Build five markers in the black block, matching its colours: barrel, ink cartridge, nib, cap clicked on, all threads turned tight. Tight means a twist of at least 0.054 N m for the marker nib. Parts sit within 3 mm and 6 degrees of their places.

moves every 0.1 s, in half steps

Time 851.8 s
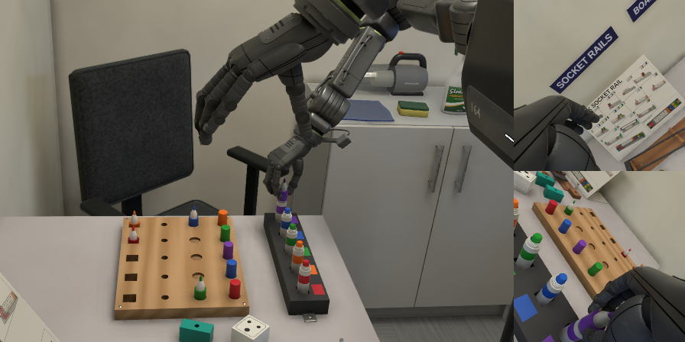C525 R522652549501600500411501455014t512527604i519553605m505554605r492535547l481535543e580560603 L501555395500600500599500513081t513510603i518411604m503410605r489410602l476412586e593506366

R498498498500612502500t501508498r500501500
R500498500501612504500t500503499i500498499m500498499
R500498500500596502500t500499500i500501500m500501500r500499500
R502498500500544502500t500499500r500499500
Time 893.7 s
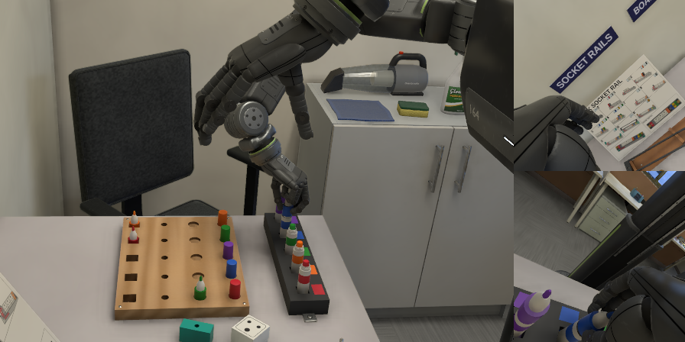C525 R524652533500600500597500476014t512526604i520552605m505552605r491535548l482535543e538559575 L501555395500600500599500513081t513510603i518411604m503410605r489410602l476412586e593506366

R502500502498636500500t502508498i499495499m500498499r500501499
R503500504500636500500t501507498i499496499
R502500502500636500500t501505498i500497499m500499499r500501500
R502500500498636500500t501504499r500500501l500500501
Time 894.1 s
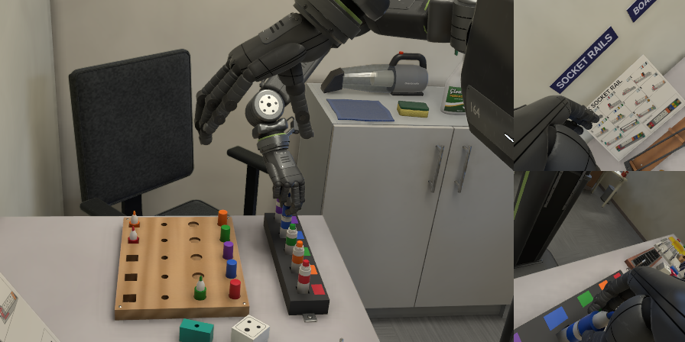C525 R524652533500600501550501414014t512525604i520553605m505552605r491536547l482535543e552562589 L501555395500600500599500513081t513510603i518411604m503410605r489410602l476412586e593506366

R502498500498630502500t502506499i500496499r500500502
R502500502500626502500t502510498i499494499m500497499r500500501e577496544
R504500499500612502500t502511497i499494498
R504498497498594502500t502511497i498493498m500496499r500500499l500500499e548504522
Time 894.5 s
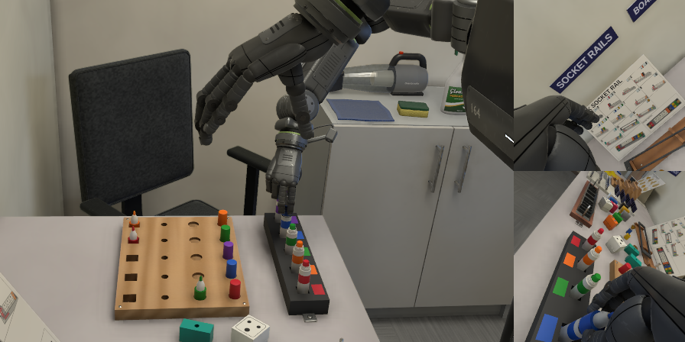C525 R524652534501600502478502402014t512526604i520553605m505552604r492536549l482535544e565561597 L501555395500600500599500513081t513510603i518411604m503410605r489410602l476412586e593506366

R505498495496580503500t502509497i499494498
R505498495496572503500t502508498m500497499r500501499
R503498495496578503500t502507498r500501499e541528511
R502498498498588502500
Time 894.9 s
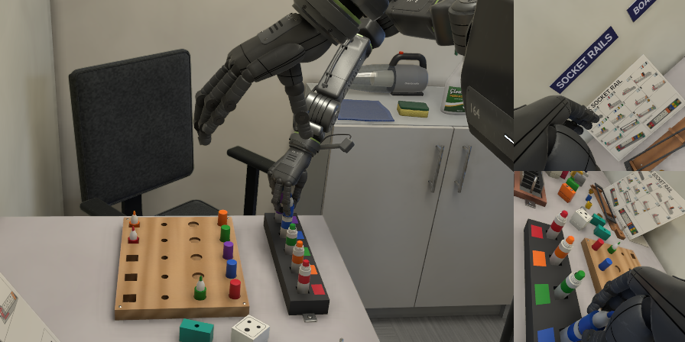C525 R524652533501600501433501426014t512526604i520552605m505552604r492536547l481535543e572563600 L501555395500600500599500513081t513510603i518411604m503410605r489410602l476412586e593506366

R500498500498602502500e520538501
R498498498499616504500t501508498
R498498498499622504500t501507499i499496499
R498496498499612504500t500502500i500499500m500499500
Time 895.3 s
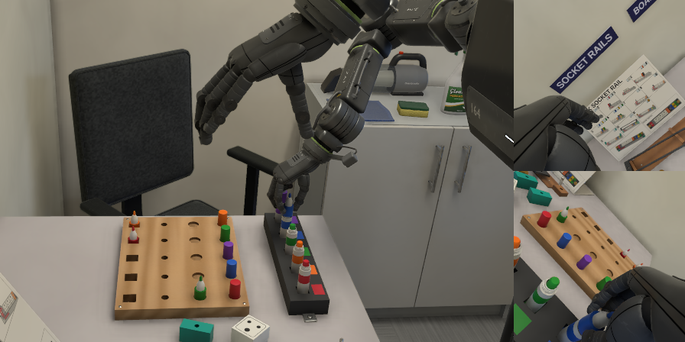C525 R524652533501600500401501483014t512526604i520552605m505552604r492536547l481535543e573570599 L501555395500600500599500513081t513510603i518411604m503410605r489410602l476412586e593506366

R500498498500584502500t500499500i500501500m500501500
R502498498500528502500i500501500m500502500
R502500500502472500500t500498500i500502500m500502500
R502500502502420500500t501498500i500503500m500503500
